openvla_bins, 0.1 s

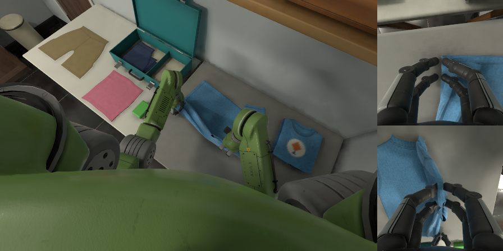R 172 88 655, 1 36 93, -69 68 -25, 0, tips 19 -3 147, 18 12 147, -18 13 147, -18 -4 147. L -68 -91 848, 0 35 94, 69 -68 25, 4, tips 18 10 147, 18 -10 147, -18 -10 147, -18 10 147. Base. Camera 1565, 0 -35 -94

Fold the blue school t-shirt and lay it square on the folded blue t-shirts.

126 131 126 128 128 128 0 128 128 128 128 128 128 128 128 128 128 128 128 127 129 128 128 128 128 9 128 128 128 128 128 128 128 128 128 128 128 128 128 128 128
